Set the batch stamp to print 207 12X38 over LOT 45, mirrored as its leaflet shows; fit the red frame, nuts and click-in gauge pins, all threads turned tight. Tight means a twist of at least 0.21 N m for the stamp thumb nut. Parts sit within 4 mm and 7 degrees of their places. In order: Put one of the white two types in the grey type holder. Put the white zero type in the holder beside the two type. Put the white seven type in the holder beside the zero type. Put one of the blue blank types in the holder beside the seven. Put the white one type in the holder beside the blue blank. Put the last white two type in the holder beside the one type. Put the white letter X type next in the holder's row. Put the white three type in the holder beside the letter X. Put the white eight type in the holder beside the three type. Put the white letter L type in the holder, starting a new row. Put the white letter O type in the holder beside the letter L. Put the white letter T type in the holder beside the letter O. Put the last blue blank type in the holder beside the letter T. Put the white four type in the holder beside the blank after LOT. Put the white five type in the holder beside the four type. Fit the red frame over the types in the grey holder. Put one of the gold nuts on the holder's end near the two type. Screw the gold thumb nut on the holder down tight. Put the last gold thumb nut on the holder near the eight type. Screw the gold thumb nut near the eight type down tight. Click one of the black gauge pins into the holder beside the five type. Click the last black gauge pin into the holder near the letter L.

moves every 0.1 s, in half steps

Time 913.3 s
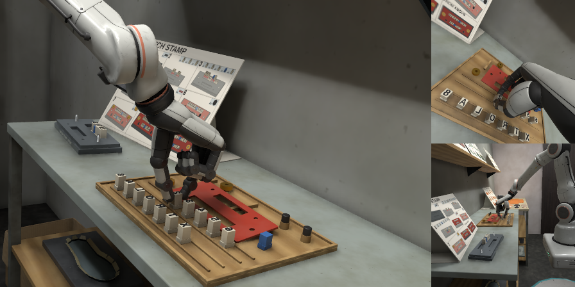C516 R491591464500600500582500557000t529548676i529582677m507558591r486554583l470553577e379477463

hold
R499472499
R496444504
R479426532
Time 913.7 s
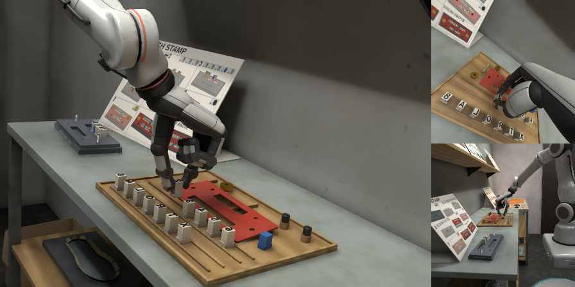C516 R491585465500600500582500557000t530548676i529582677m507558591r486554583l470553577e376476464

R460432566499502501500
R443454594499502501500
R431478613501502501500
R428494618501502501500
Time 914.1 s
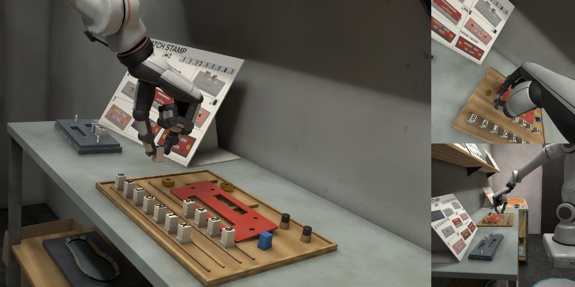C516 R478575486500600500583500556000t530548676i529582677m507558591r486554583l470553577e359474469

R430494617501502501500
R428494618501502501500
R430494617501502501500
R428496618501502501500
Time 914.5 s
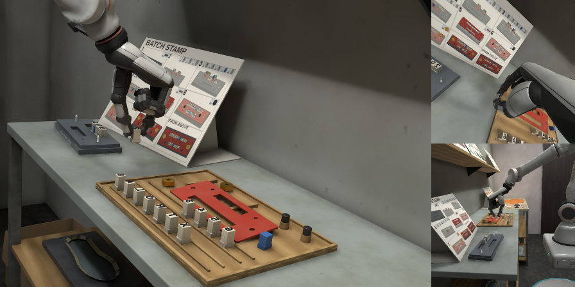C516 R463574512500600499584501554000t530548676i529582677m507558591r486554583l470553577e344475466

R428498618503502500500
R428500618504502501500
R429500614503502503500
R431500615503502503500
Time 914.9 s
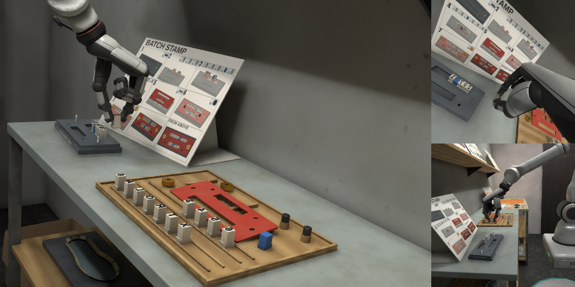C516 R447574537501600498585500552000t530548676i529582677m507558591r486554583l470553577e342476459

R430502617504502501500
R428504618503504503500
R428508618
R437518605503502503500
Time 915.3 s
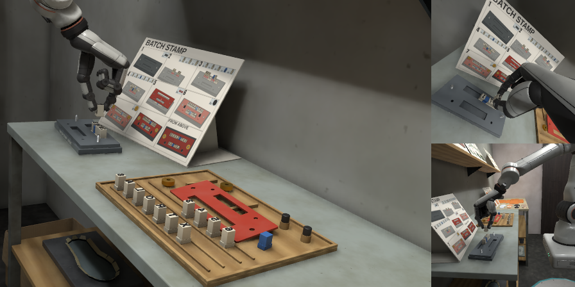C516 R432575563501600499586500550000t530548676i529582677m507558591r486554583l470553577e351474460

R447532589
R471542547
R495546506
R505532488
